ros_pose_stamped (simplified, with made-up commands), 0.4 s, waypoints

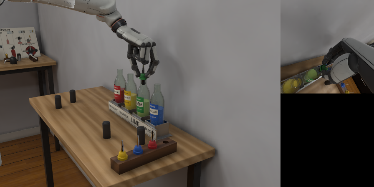R 739 -141 230, 0 -10 -99, 61 -79 8, 19, tips 20 44 177, 33 83 178, 8 86 179, -14 61 79, -31 60 72. Base. Camera 91 -1099 507, 53 80 -30, 83 -55 -1
pose: {position: {x: 0.7393, y: -0.1411, z: 0.2302}, orientation: {x: 0.945, y: 0.322, z: -0.017, w: 0.050}}
gripper: {position: 0.0194}
thumb: {thumb_x: 0.0200, thumb_y: 0.0443, thumb_z: 0.1766}
index: {index_x: 0.0334, index_y: 0.0834, index_z: 0.1783}
middle: {middle_x: 0.0085, middle_y: 0.0864, middle_z: 0.1793}
ring: {ring_x: -0.0140, ring_y: 0.0608, ring_z: 0.0792}
little: {little_x: -0.0313, little_y: 0.0597, little_z: 0.0720}
base: {forward: 0.0000, left: 0.0000, turn_left: 0.000}

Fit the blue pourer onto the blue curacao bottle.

pose: {position: {x: 0.7394, y: -0.1408, z: 0.2295}, orientation: {x: 0.945, y: 0.322, z: -0.015, w: 0.048}}
gripper: {position: 0.0518}
thumb: {thumb_x: 0.0211, thumb_y: 0.0293, thumb_z: 0.1766}
index: {index_x: 0.0336, index_y: 0.1019, index_z: 0.1783}
middle: {middle_x: 0.0085, middle_y: 0.1024, middle_z: 0.1783}
ring: {ring_x: -0.0139, ring_y: 0.0579, ring_z: 0.0869}
little: {little_x: -0.0296, little_y: 0.0549, little_z: 0.0794}
base: {forward: 0.0004, left: -0.0004, turn_left: 0.001}
